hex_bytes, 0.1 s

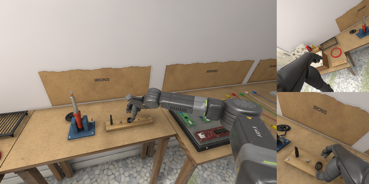R -21 495 521, -30 95 -8, -28 0 96, 53, tips 15 12 124, 24 81 126, 6 81 125, -10 40 66, -21 39 59. L -530 167 -40, 0 100 0, 51 0 -86, 96, tips 15 12 123, 21 -106 124, 4 -106 125, -13 -107 122, -28 -104 102. Base. Head -31 28. Camera 560, 3 54 84, 100 -5 0

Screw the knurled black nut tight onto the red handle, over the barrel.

7EB80385380080080081A8028378038007BE8008007BF801800800800800800800800800800800800800000800800800800800800800800800800800800800800800800800800800800
